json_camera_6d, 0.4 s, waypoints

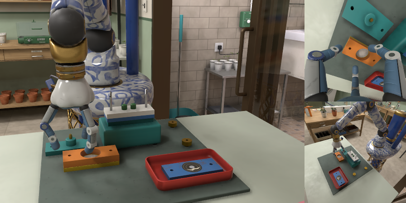R -171 90 697, 0 95 30, 96 -9 28, 72, tips 0 -44 147, 38 22 147, -38 22 146. Base. Camera 365, 1 -95 -30
{"arm": {"position": [-0.171, 0.090, 0.697], "rotation": [-0.289, -0.292, 0.912, 0.957, -0.088, 0.276], "gripper": 0.072, "thumb": [0.000, -0.044, 0.147], "index": [0.038, 0.022, 0.147], "middle": [-0.038, 0.022, 0.146]}, "base": [0.000, 0.000, 0.000]}

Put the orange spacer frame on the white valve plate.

{"arm": {"position": [-0.172, 0.119, 0.706], "rotation": [-0.290, -0.292, 0.912, 0.957, -0.087, 0.276], "gripper": 0.072, "thumb": [0.000, -0.044, 0.147], "index": [0.038, 0.022, 0.147], "middle": [-0.039, 0.023, 0.146]}, "base": [0.000, 0.000, 0.000]}
